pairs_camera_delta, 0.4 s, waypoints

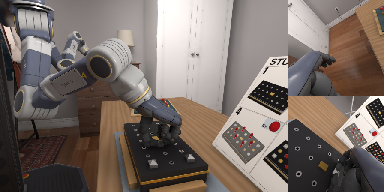R 40 125 386, 0 98 20, 97 -5 26, 5, tips 17 33 106, 18 60 108, 7 45 63, -10 43 56, -22 41 51. L -336 -175 1092, 1 98 20, -85 11 -51, 96, tips 15 12 123, 21 -106 124, 4 -106 125, -13 -107 122, -28 -104 102. Base. Camera 248, 0 -98 -21

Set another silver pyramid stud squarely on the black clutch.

R: position x=+0 y=+0 z=+0 grip=+7 thumb thumb_x=+0 thumb_y=-5 thumb_z=+1 index index_x=+0 index_y=+4 index_z=+0 middle middle_x=+0 middle_y=+0 middle_z=+1 ring ring_x=+0 ring_y=+0 ring_z=+1 little little_x=+0 little_y=+0 little_z=+0 | L: position x=+0 y=+0 z=+0 | base forward=+0 left=+0 turn_left=+0.0
